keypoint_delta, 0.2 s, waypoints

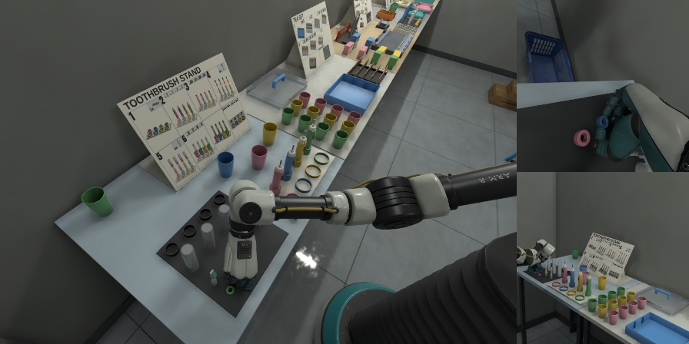R 4 646 202, -17 99 -3, 16 0 -99, 8, tips 17 29 107, 18 62 107, 6 44 74, -10 40 66, -22 39 60. Base. Camera 643, 6 76 65, 100 -8 0

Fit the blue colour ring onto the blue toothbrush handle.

R500501500501500495500500504t500503500i500496501m500500499l500499500 B500500500
